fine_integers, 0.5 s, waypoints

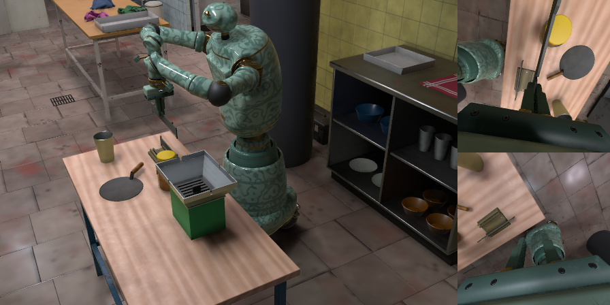R 449 -67 265, 0 1 -100, -22 -98 -1, 32. L 512 255 277, 0 -1 -100, 99 12 0, 4. Base. Camera 860 2062 1111, -29 -82 -49, -94 35 -4
44938,-6666,26451,-31175,3441,11,3178,51237,25458,27670,20791,23500,-69,365,0,0,0

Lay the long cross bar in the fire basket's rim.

44923,-6689,26458,-31183,3441,5,3178,50497,45869,29907,20748,23632,-19,20,0,-1,1
